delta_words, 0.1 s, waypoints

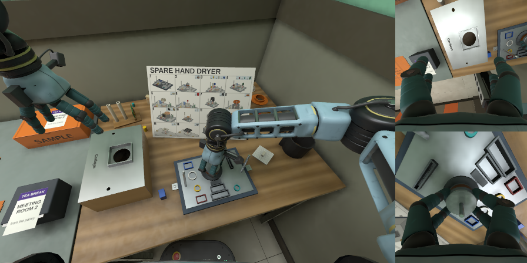R 54 523 263, -1 100 -2, -51 -2 -86, 35, tips 19 -25 130, 19 26 130, -19 26 130, -19 -25 130. L -291 269 245, 0 100 0, 100 0 -1, 112, tips 19 66 131, 19 -66 131, -19 -66 131, -19 66 131. Base. Camera 1393, 0 77 63, 100 0 0

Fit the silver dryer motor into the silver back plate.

R down 9 tipaway 0 close 15t499531487i502451468m502452468r503547471 L right 0 tipaway 0 B500500500
